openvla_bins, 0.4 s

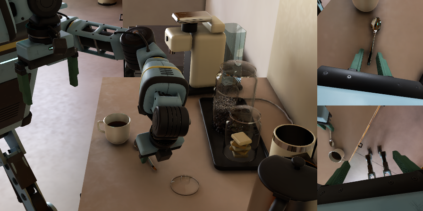R -239 -36 917, -2 86 51, -68 36 -64, 110. L -21 137 1101, -23 49 84, 91 -20 36, 32. Camera 707, 2 -86 -51

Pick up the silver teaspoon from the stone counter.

128 128 128 128 128 128 255 128 138 136 129 129 128 75
